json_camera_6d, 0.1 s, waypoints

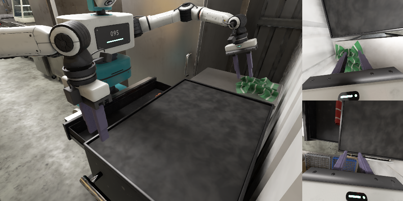R -152 90 480, 3 84 55, 78 32 -53, 44. L 475 -129 847, 30 91 29, -73 2 68, 44. Base. Camera 1382, 0 -85 -53
{"right": {"position": [-0.152, 0.090, 0.480], "rotation": [0.620, -0.448, 0.644, 0.784, 0.317, -0.534], "gripper": 0.044}, "left": {"position": [0.475, -0.129, 0.847], "rotation": [-0.613, 0.417, -0.671, -0.733, 0.019, 0.681], "gripper": 0.044}, "base": [0.000, 0.000, 0.000]}

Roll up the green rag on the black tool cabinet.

{"right": {"position": [-0.152, 0.090, 0.480], "rotation": [0.619, -0.455, 0.640, 0.784, 0.314, -0.536], "gripper": 0.044}, "left": {"position": [0.477, -0.124, 0.848], "rotation": [-0.613, 0.417, -0.671, -0.733, 0.019, 0.680], "gripper": 0.044}, "base": [0.000, 0.000, 0.000]}
